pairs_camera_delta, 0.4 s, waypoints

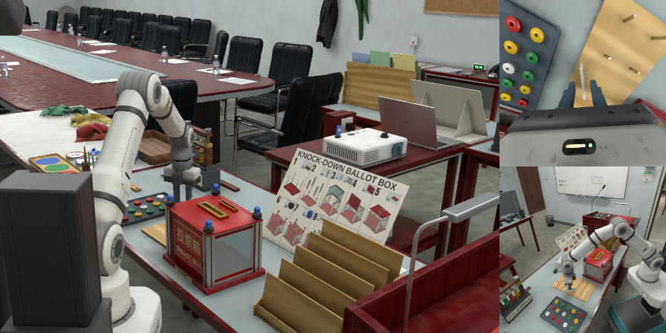R -218 118 1753, -2 95 32, 94 12 -32, 29. Base. Camera 755, 2 -95 -32

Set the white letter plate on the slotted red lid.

position x=-1 y=+22 z=+7 rotation rx=+0.0 ry=-0.2 rz=-0.1 grip=-4 | base forward=+0 left=+0 turn_left=+0.0
